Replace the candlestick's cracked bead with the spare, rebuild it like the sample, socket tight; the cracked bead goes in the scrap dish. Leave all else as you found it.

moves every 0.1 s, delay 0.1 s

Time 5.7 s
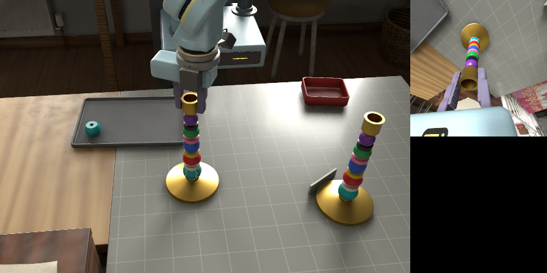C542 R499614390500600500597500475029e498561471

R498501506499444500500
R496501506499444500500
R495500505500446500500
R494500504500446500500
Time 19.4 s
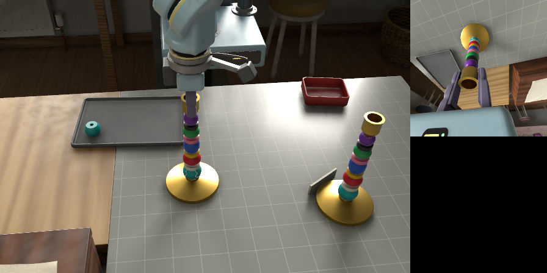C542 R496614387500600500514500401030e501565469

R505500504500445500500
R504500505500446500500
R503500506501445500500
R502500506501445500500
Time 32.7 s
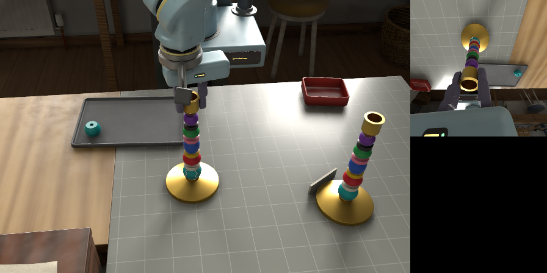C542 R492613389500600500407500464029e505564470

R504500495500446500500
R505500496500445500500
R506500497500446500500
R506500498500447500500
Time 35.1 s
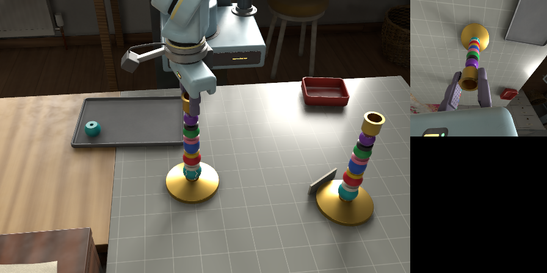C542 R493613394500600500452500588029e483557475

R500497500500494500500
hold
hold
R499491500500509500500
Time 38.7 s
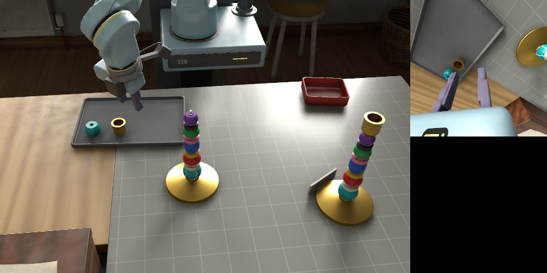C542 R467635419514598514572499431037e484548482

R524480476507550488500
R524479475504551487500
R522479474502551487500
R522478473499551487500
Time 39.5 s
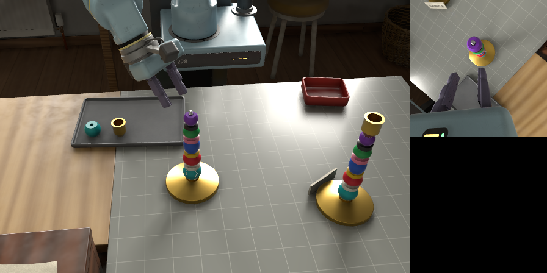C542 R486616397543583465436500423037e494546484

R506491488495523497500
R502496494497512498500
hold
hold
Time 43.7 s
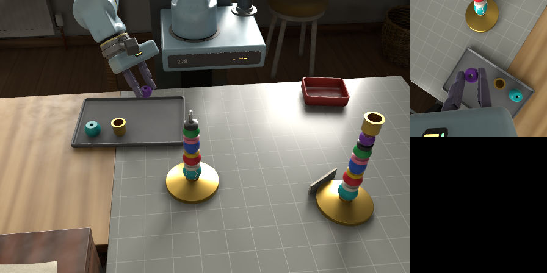C542 R466635430544579457430499428024e484537495

R472536543500492500500
R477536535500494500500
R484534523500496500500
R492530512
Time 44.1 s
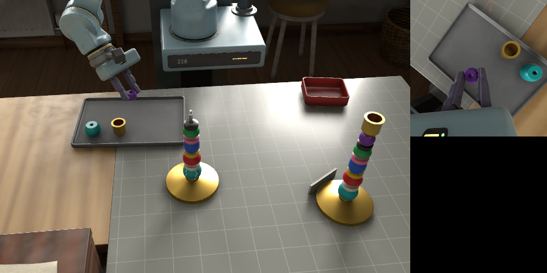C542 R456651446548578461438499422024e470542492

R497525504501499500500
R500516501
R500508500500500500511
hold
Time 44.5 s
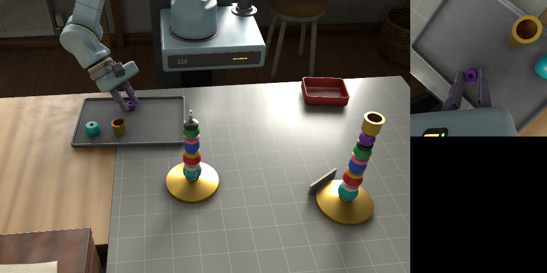C542 R454660448549579462439500421024e465549487

hold
hold
hold
hold
R499491498
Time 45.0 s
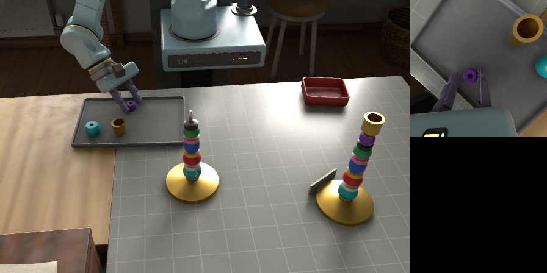C542 R454661448549579462439499421036e464549487

R499482496
R504470490500501500500
R510462482500503500500
R519463470500505500500
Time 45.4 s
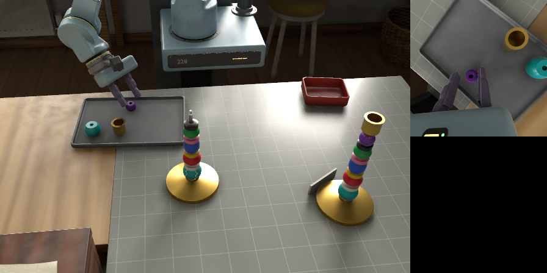C542 R455653446549579462439499421036e468545490

R526469461500507500500
R529473456500508500500
R528473456500508500500
R528472455500509500500
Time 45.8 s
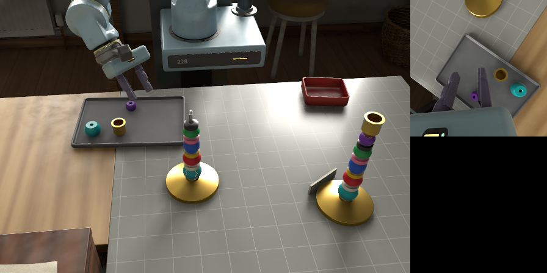C542 R465639431545579458431500427036e480539493

R529473456500509500500
R529473456499508500500
R528473455499508500500
R527474457500508500500
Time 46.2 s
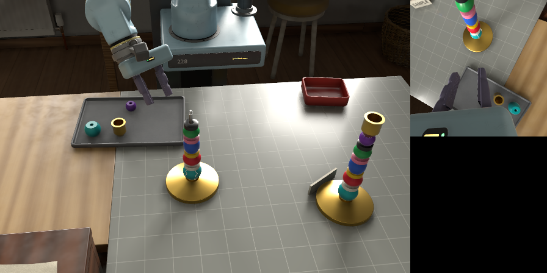C542 R477626411539579452423500436036e492539492

R525475461500507500500
R519482471499506500500
R512488481499504500500
R505494491
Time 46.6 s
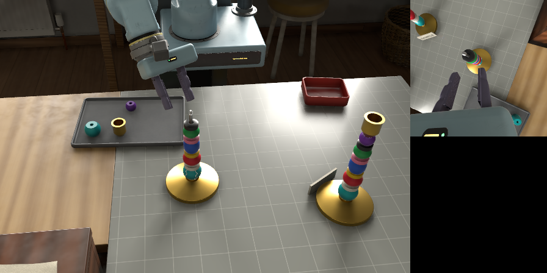C542 R487616394534579448417500445036e501542488

hold
hold
hold
hold
R504509495501500500500
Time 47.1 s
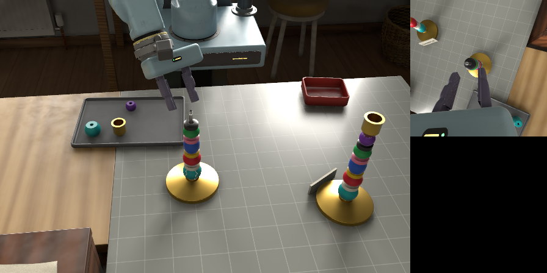C542 R488615392533578448416499446036e502543487

R508517491
R510518490
R508513493
R505508496
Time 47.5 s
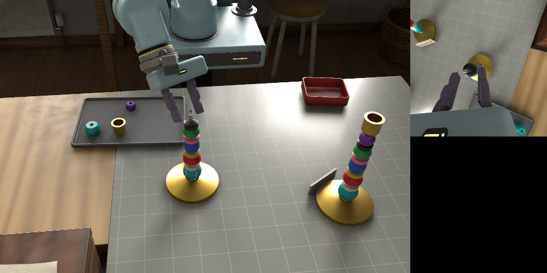C542 R491620389533579448416500446036e503546484

R503504499
R502501501
hold
hold
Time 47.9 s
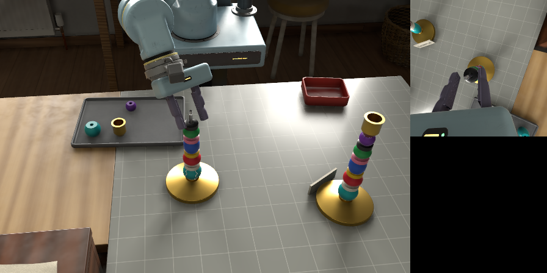C542 R493622388533579448416500446036e504547483

R499500500500500500464
hold
R500500500
hold
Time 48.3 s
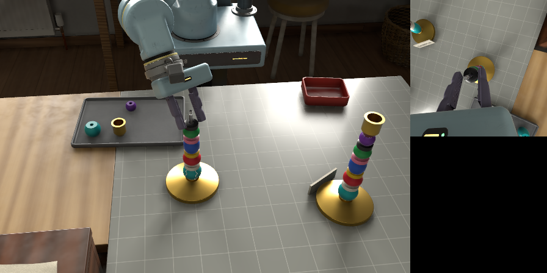C542 R493623388533579448416500446026e504547483

hold
hold
hold
hold
R500489499
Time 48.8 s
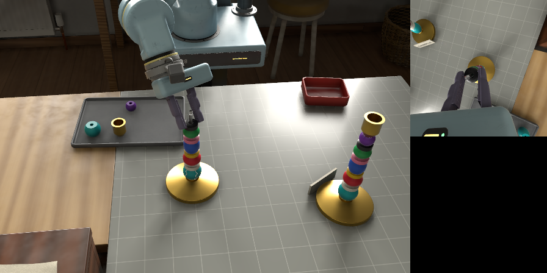C542 R493623388533579448416500446025e504547483

R500477499
R500471500
R500475499
R500485500
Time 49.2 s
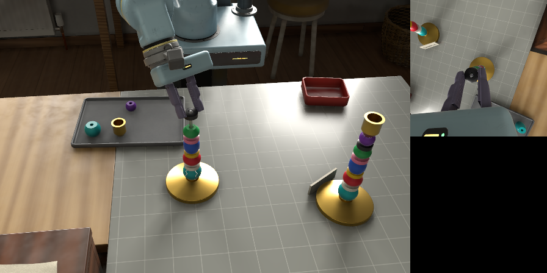C542 R493615388533579448416500446025e504545485

R500495500
hold
hold
R497500508500499500500
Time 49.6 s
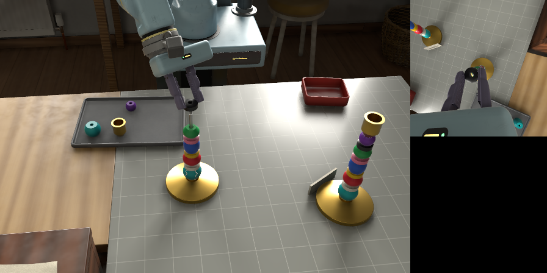C542 R493611388533579448416500446025e504544486

R493501518500498500500
R486504533500495500500
R481510545500493500500
R479519550500492500500
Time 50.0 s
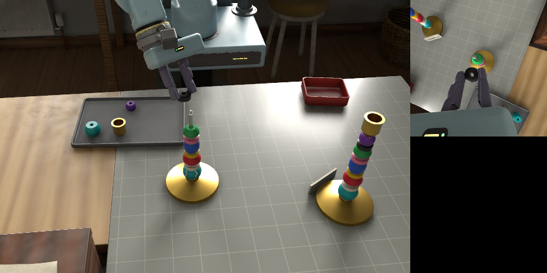C542 R489613399535579450419499442025e502540491

R480527551501491500500
R480532550501491500500e482493509
R480531549501491499500e482496505
R480532549501491499500
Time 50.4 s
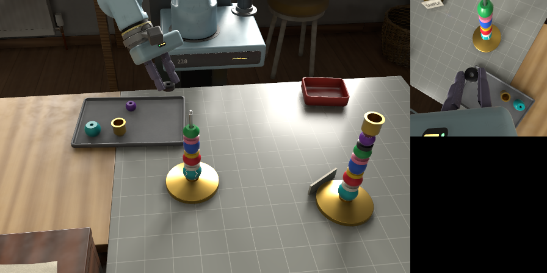C542 R480624421542579455427500432025e494534498

R480533548500491500500
R482536545500492500500
R484541540501493500500
R489547528501495500500
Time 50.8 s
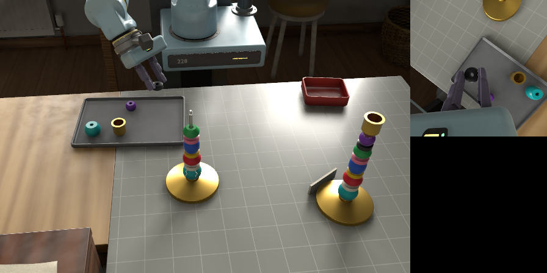C542 R472639441547579460436500423025e484534498

R493549516500497500500
R497539507
R499526502
R500514501
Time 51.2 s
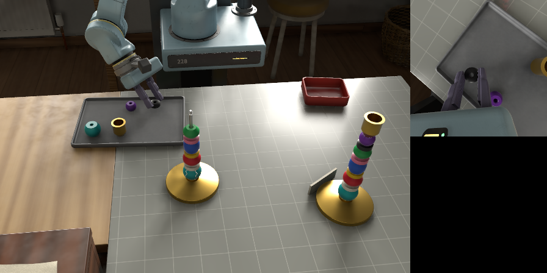C542 R470658447549579462439500421025e475544488

R500506500500500500511
R500501500
hold
hold
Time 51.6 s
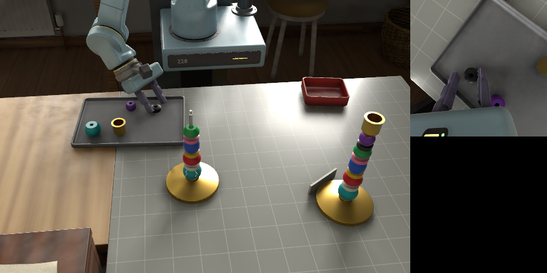C542 R470660447549579462439500421036e474546486

R500500500
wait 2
R499491499
R499481496
R503469487500502500500
R508462476501504500505
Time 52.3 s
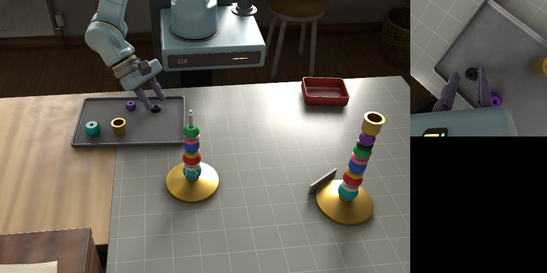C542 R469656447549579462439500421036e475544488

R513463463500507500500
R517470453500509500500
R519472447500510500500
R519472448500510500500
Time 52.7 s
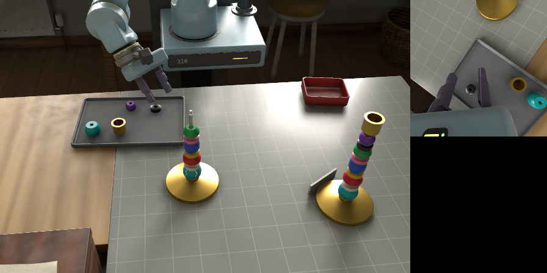C542 R474641432545579458431501427041e485538493

R518473448500510500500
R519473448499509501500
R519473449499509501500
R517475453500509500500
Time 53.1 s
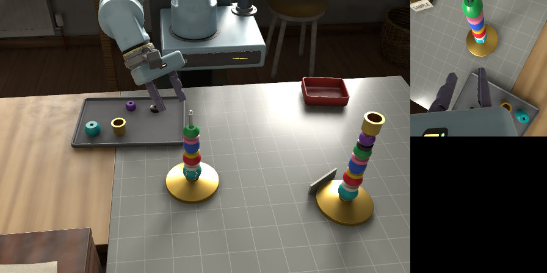C542 R482629409538579452422500438041e495540490

R512482465500507500500
R507489477499505500500
R503494489
hold
